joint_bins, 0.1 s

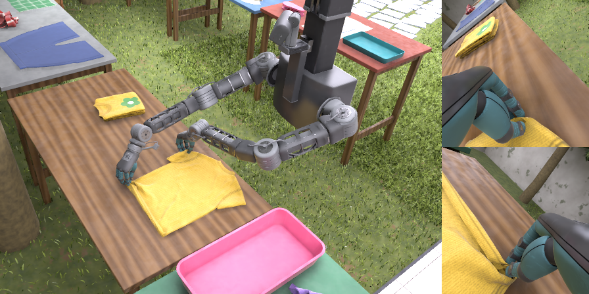R joints 62 17 -50 37 69 -42 -27, 784 -194 28, 14 8 -99, 86 48 16, 0, tips 15 37 125, 21 51 126, 4 51 127, -12 47 121. L joints 67 -11 -92 63 74 -45 -8, 445 -278 15, 1 -1 -100, -15 99 -1, 3, tips 15 -33 124, 21 -51 125, 4 -51 125, -13 -53 122. Torso joints 294. Base. Camera 1225 1095 1335, -45 -63 -63, -84 54 6

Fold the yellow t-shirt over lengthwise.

128 128 128 128 128 128 128 0 128 128 128 128 128 128 128 128 128 128 128 128 128 128 128 128 128 128 128 0 129 121 126 128 131 127 128 128 127 128 129 128 128 128 128 128
